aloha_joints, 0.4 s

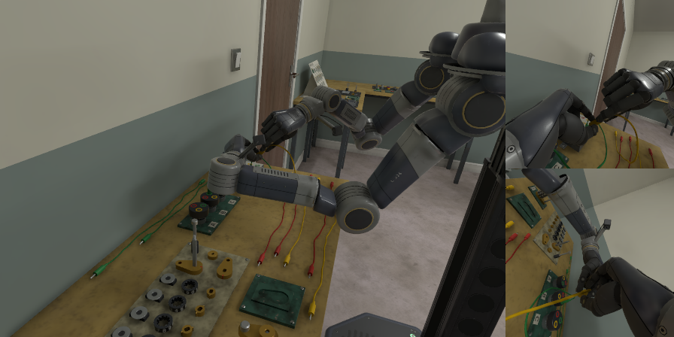R joints 25 41 -65 105 37 -52 -33, 508 65 1012, 61 20 -77, 12 93 33, 8, tips 15 31 124, 16 63 125, 6 43 74, -10 41 66, -21 39 60. L joints 6 37 12 60 79 -98 -34, 531 78 994, -34 -83 -45, -71 54 -46, 0, tips 15 -36 124, 16 -56 125, 7 -45 63, -11 -43 55, -22 -41 51. Torso joints 602. Base. Camera 268 914 1333, 28 -87 -40, -94 -33 6
[0.113, 0.646, 0.203, 1.056, 1.378, -1.711, -0.589, 0.00, 0.015, -0.036, 0.124, 0.016, -0.056, 0.125, 0.007, -0.045, 0.063, -0.011, -0.043, 0.055, -0.022, -0.041, 0.051, 0.439, 0.709, -1.131, 1.839, 0.654, -0.914, -0.568, 0.08, 0.015, 0.031, 0.124, 0.016, 0.063, 0.125, 0.006, 0.043, 0.074, -0.010, 0.041, 0.066, -0.021, 0.039, 0.060, 0.602, 0.000, 0.000, 0.000]

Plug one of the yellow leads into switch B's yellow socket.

[0.113, 0.645, 0.203, 1.057, 1.378, -1.711, -0.588, 0.00, 0.016, -0.047, 0.121, 0.018, -0.046, 0.121, 0.007, -0.045, 0.063, -0.011, -0.043, 0.055, -0.022, -0.041, 0.051, 0.439, 0.710, -1.131, 1.839, 0.655, -0.915, -0.568, 0.00, 0.014, 0.038, 0.124, 0.016, 0.057, 0.125, 0.006, 0.043, 0.074, -0.010, 0.041, 0.065, -0.021, 0.039, 0.060, 0.602, 0.000, 0.000, 0.000]
